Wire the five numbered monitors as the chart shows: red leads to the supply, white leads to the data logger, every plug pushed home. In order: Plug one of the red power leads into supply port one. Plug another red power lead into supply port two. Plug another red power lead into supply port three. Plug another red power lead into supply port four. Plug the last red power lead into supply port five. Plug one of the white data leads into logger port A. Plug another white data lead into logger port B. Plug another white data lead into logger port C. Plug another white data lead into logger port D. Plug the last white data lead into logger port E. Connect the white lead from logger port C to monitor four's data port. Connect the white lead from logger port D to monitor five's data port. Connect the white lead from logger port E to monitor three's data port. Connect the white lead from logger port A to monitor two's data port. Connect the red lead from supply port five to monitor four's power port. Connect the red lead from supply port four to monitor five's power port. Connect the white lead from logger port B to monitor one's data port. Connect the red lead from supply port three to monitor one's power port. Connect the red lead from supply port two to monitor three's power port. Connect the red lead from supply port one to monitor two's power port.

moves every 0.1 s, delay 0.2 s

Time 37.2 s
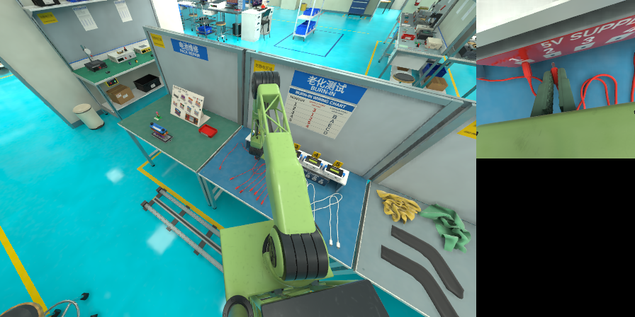C552 R551767463527587542584501445011e534597439 E490552

hold
R501501501
R503501503500501499500
R504500503
R504500504
R504500504
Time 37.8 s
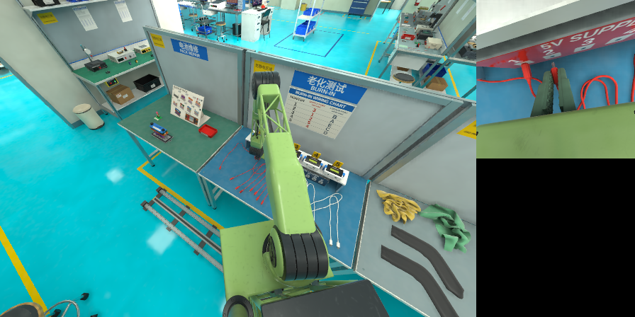C552 R551768464528586542583500445011e534597439 E490552

R503500504
R502500504
R503500505
R504500506500500500500
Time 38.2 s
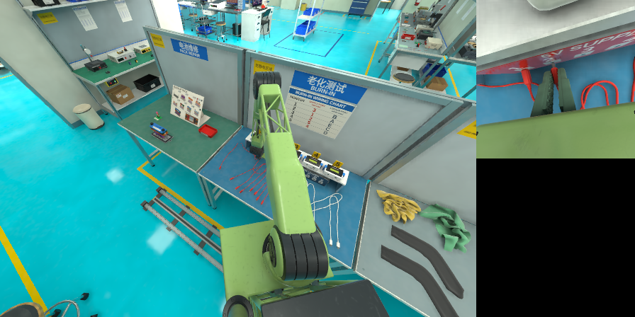C552 R553768465528586542583500445011e535597439 E490552

R504500507
R504500507
R505500508
R504500507
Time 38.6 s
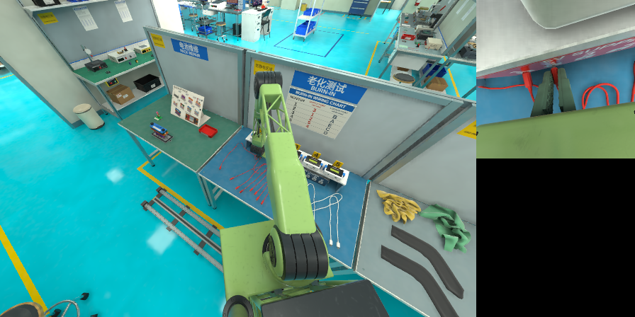C552 R554768467527587541583500445011e537597439 E490552

R504500506
hold
R503500506
R502500504
R501500503
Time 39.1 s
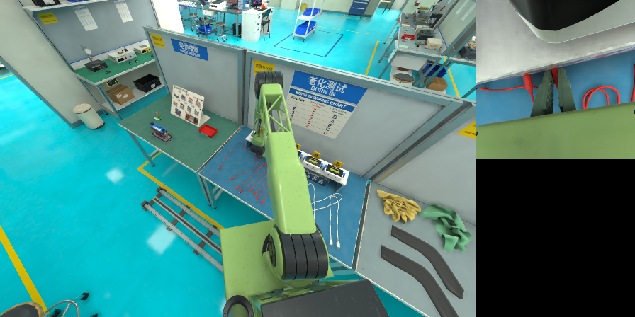C552 R555768467527587541583500445011e537597439 E490552

R501500502
hold
R501500501
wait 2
R500500500500500500500
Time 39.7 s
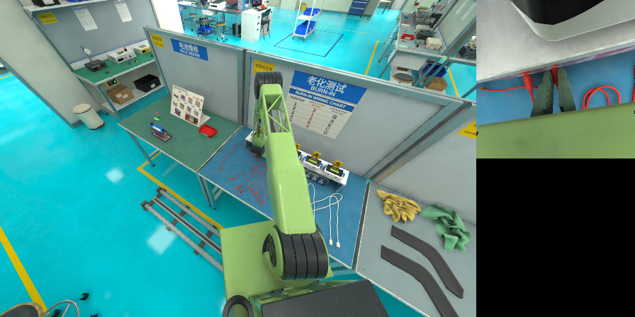C552 R554768467528587541583500445011e537597439 E490552

hold
hold
hold
R500500500500500500510
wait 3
R499498499
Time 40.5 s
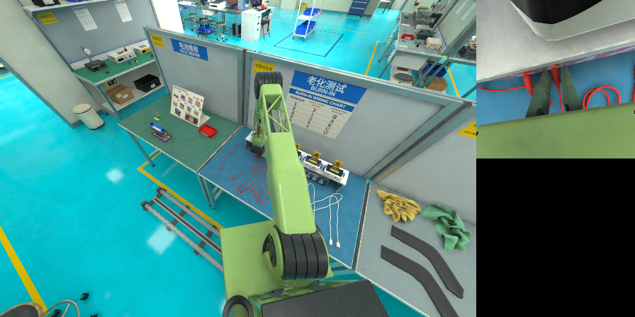C552 R554768467528587541583500445021e537597439 E490552

R497492497
R492486493500498500500
R483482488500493500500
R474481483500488500500
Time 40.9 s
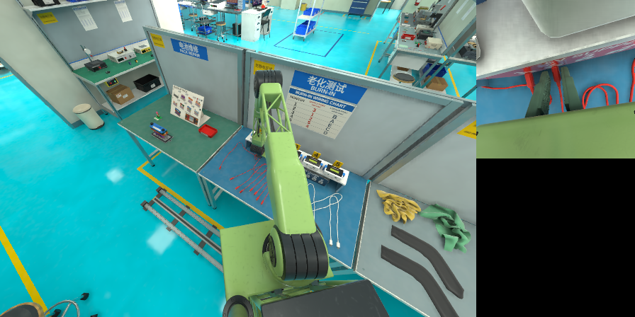C552 R553765466527587542584500445021e536596439 E490552

R467482482500482500500
R463486484500476500500
R463494488500471500500
R466499491500469500500
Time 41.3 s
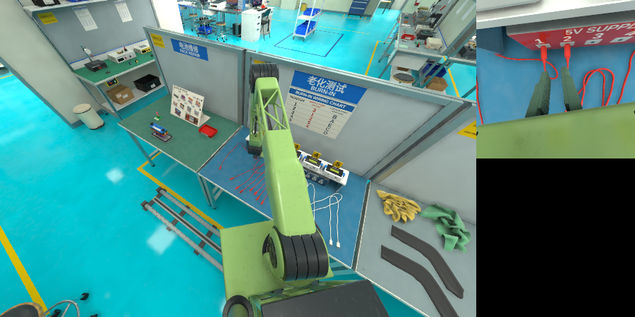C552 R541757459517587547594500465021e530588437 E490552

R467501490500469500500
R467501486500468500500
R468502482500468501500
R470502478499468501500
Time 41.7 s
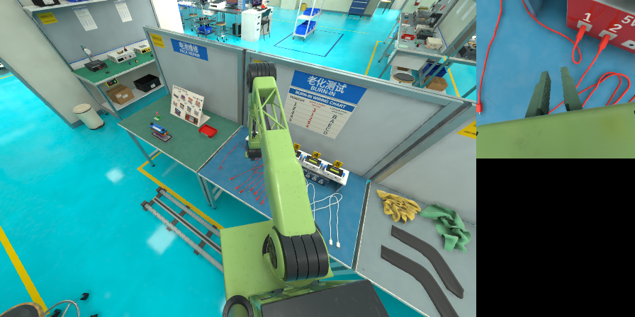C552 R525756454495587550599499512021e527587436 E490552

R471502474499468501500
R473502471500468501500
R476503468500468501500
R478502464500468500500
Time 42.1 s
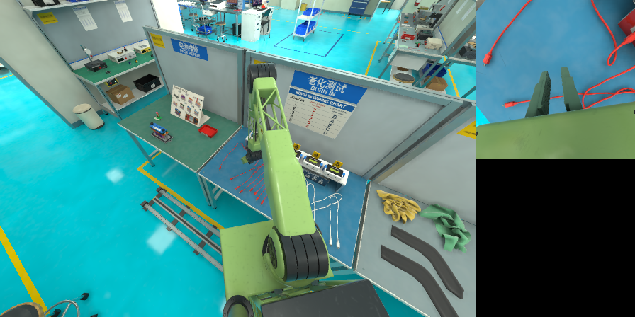C552 R512757444472587541582499557021e527588436 E490552

R481502461500468500500
R485503459499468501500
R490503458499468501500
R493502457499468500500
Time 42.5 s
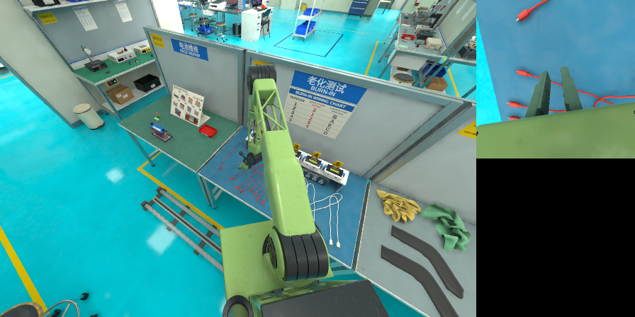C552 R502757427456587524546499589021e527589437 E490552

R497502455499467500500
R501502456500468500500
R505502458500470500500
R508503461499471500500
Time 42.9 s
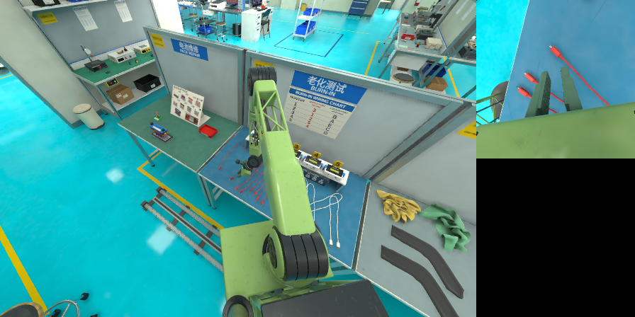C552 R499758408450587500498499600021e528591437 E490552

R510505466499473500500
R511506472499476500500
R511507477500480500500
R510507483500484500500
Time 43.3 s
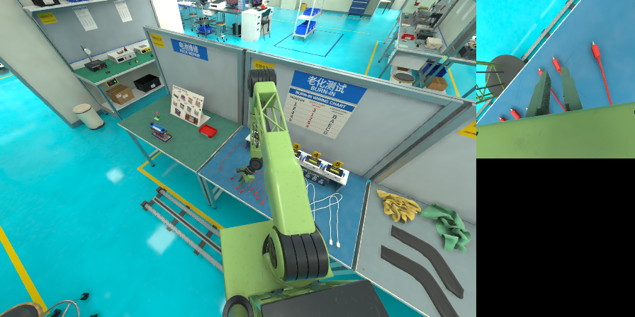C552 R502759392454587479458499591021e528594438 E490552

R507506490499490500500
R504503495499494499500
R502501498500497499500
R501501500
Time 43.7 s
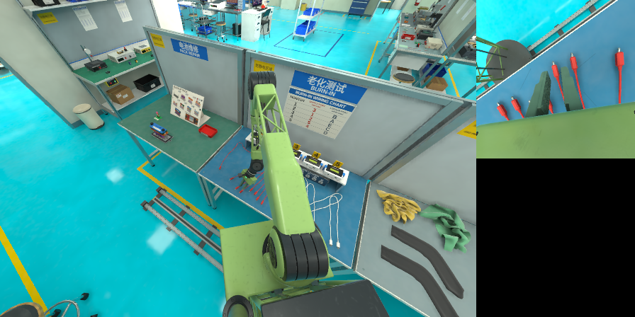C552 R506762385460586470440500580021e529597439 E490552

hold
hold
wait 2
R500500500
hold
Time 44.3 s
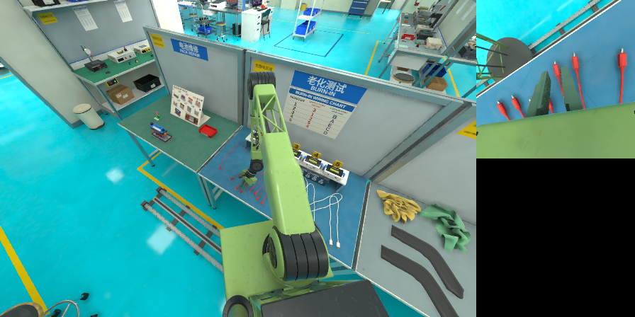C552 R507762385461587470438500579021e528597439 E490552

hold
R499504498500499500500
R497509497
R496512496500499500500
R496514496500498500500
R497514497
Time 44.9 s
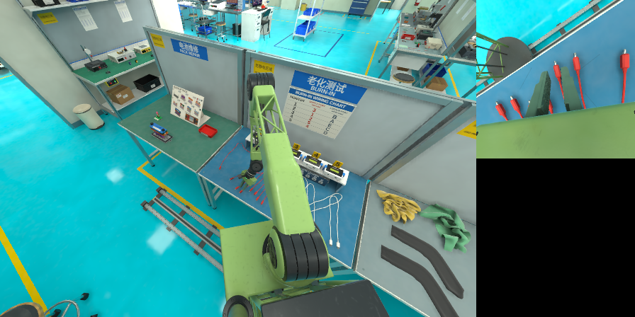C552 R506764384461587469438500578021e527599439 E490552

R498512498
R500509499
R500508500
R500506500
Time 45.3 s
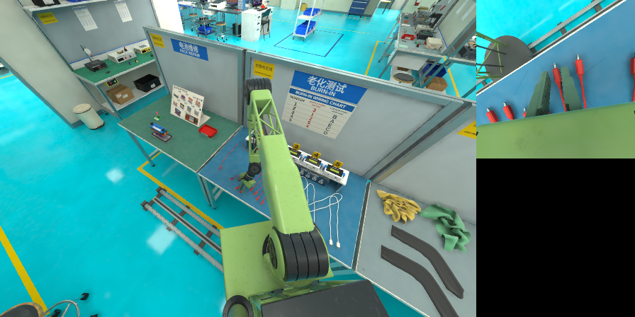C552 R505770383461587468437500577021e525606440 E490552

R500505500
R500503500
R500502500
hold
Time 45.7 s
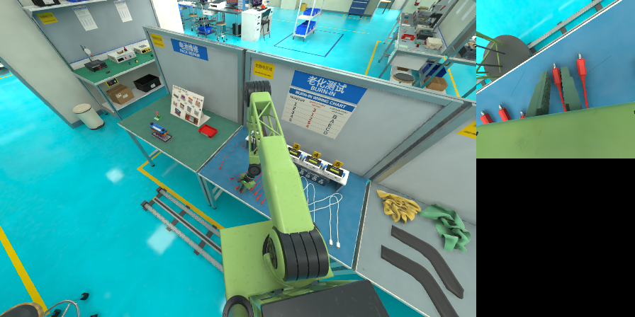C552 R505773383461587468436500577021e525609441 E490552

R500501500500500500479
hold
hold
hold
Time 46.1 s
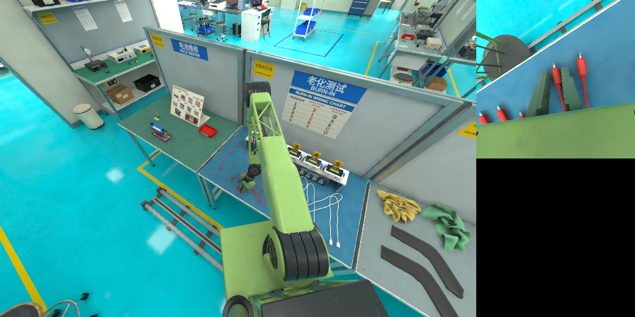C552 R505774383461587469436500577020e525610441 E490552

hold
hold
hold
hold
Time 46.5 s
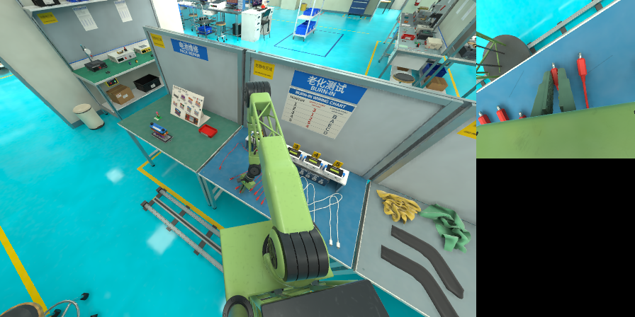C552 R505774383461587469436500577011e525610441 E490552

R500493500
R499485501500501500500
R496477506500506500500
R493472511499512500500
R490470518499519501500
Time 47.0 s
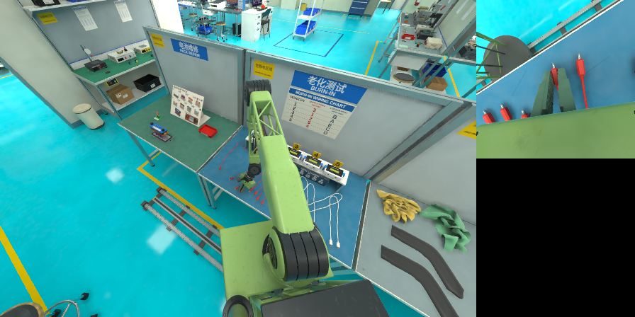C552 R505770383461587469437500578011e525606440 E490552

R489472527500525501500
R491481535500529500500
R495491540500531500500
R500497543501531500500
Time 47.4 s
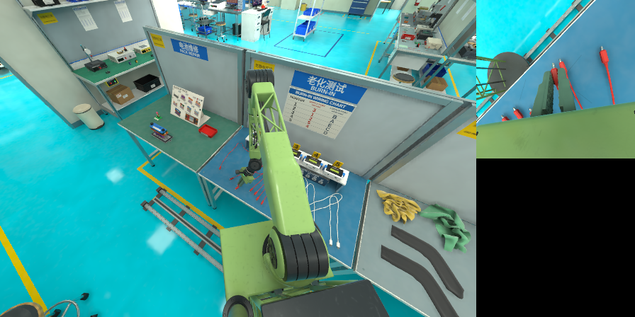C552 R500758391454586480461500592011e526593437 E490552

R505500543501532500500
R509501543501532500500
R513501543501531500500
R518501542501532500500
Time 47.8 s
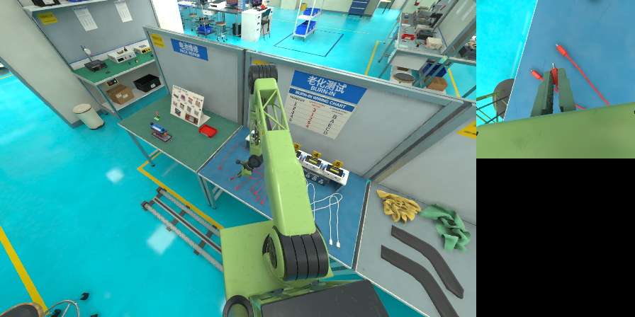C552 R500755410450587504508501600011e529589437 E490552

R521502540501532500500
R524502538500532499500
R528502536500532499500
R531502533501532499500
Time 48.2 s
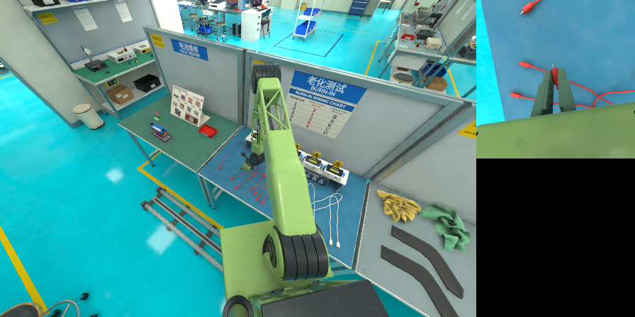C552 R507756428457586527554500584011e533588437 E490552

R534503529501532499500
R536503525500532499500
R537504522500531499500
R538505518500531499500
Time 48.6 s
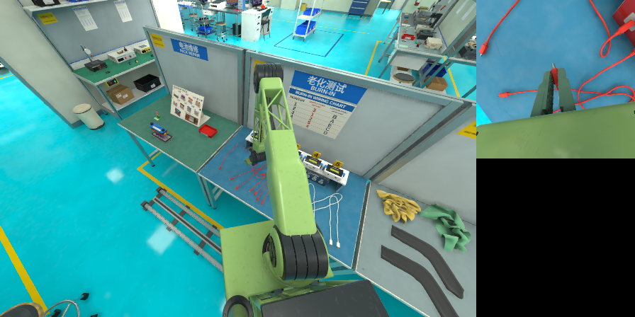C552 R521756443475586544587500549011e535588437 E490552

R539506513500532499500
R540507509500532499500
R539508506500531499500
R537511504500529499500
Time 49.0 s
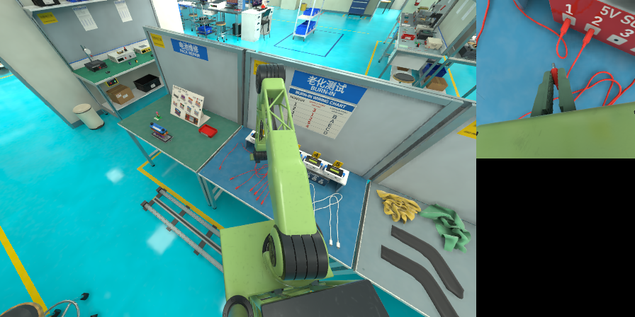C552 R537758451498587550600500503011e538589437 E490552

R534513502500527499500
R529516503500522500500
R524517505499516500500
R516512505499509499500
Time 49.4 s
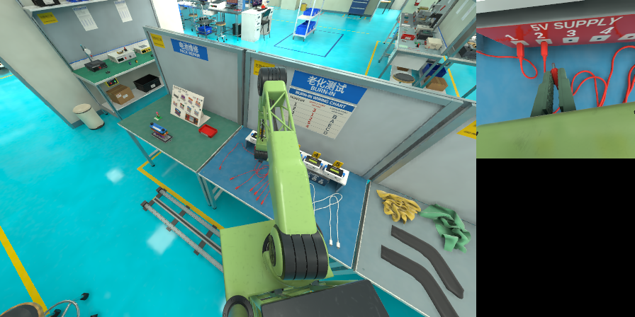C552 R554762453520586546591500459011e541593438 E490552

R508504506
R504501503500501500500
R502501502
hold
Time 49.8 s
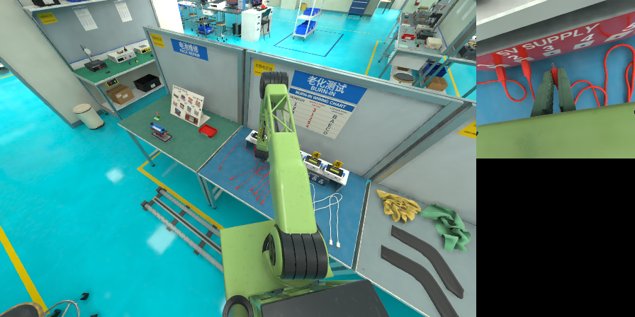C552 R561767456528587542584500445011e544597439 E490552

hold
hold
hold
hold
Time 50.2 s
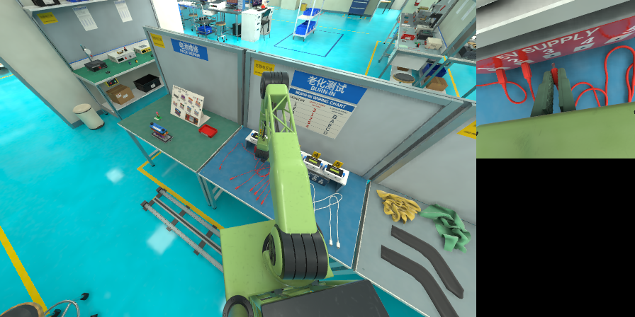C552 R562767456528587542583500445011e544597439 E490552

R501500500
R502500501
R503500502
R503500504
R503500505
R503500504
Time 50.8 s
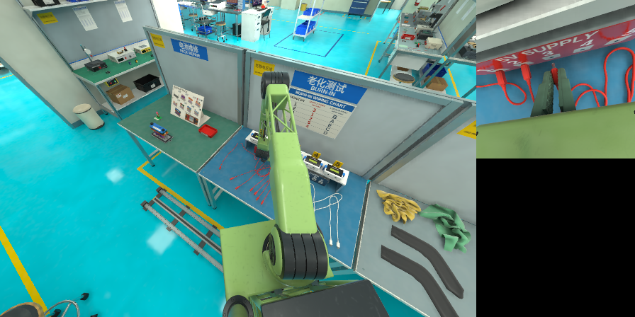C552 R562767457527587542584500445011e545597439 E490552

R503500504
R503500504
R503499505
R504499506
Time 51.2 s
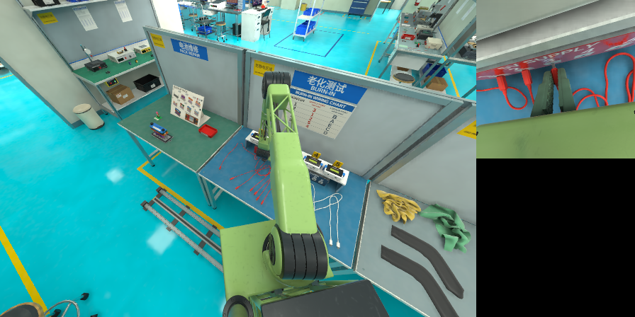C552 R564768459527587541584500445011e546597439 E490552

R504499507
R505499508
R505499508502500499500
R504499507
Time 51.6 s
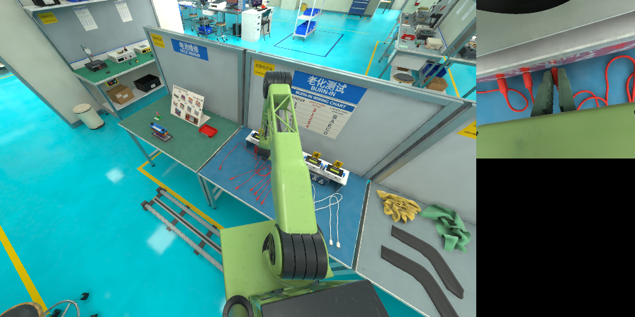C552 R564768460527587541584500445011e548597439 E490552

hold
hold
hold
R502499504
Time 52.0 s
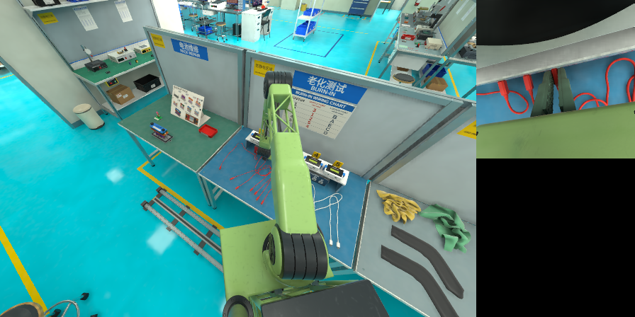C552 R565768461527587541584500445011e548597439 E490552

R502499503
R501499502
hold
hold
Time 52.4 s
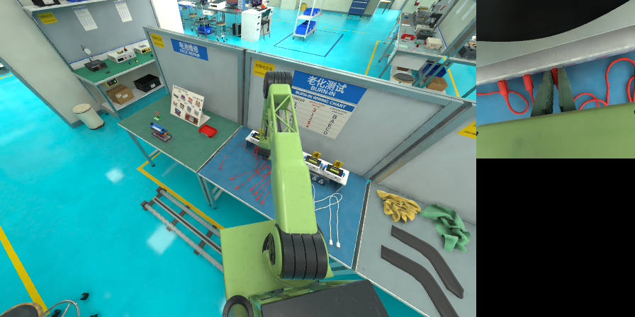C552 R565768460527587541584500445011e548597439 E490552

R500500500500500500500
hold
hold
hold
R500500500500500500510
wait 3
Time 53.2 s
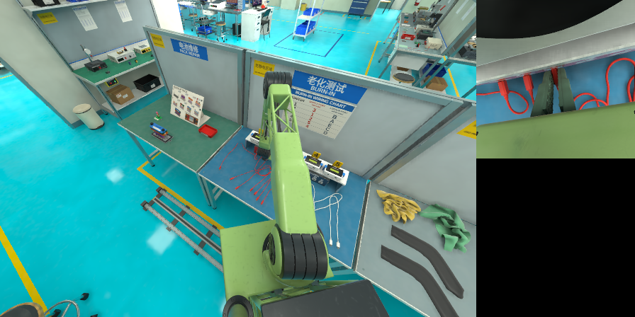C552 R565768460527587542584500445012e548597439 E490552

R500498499
R498492497
R493486494501498499500
R484482488501494499500
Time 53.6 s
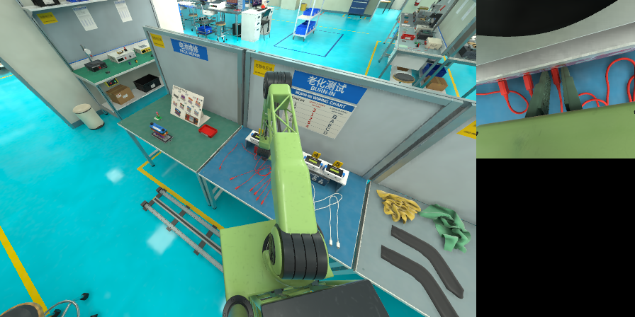C552 R565767460527587542584500445021e548597439 E490552

R476481484500489500500
R470482483499483500500
R467486485500478500500
R468493490500473500500
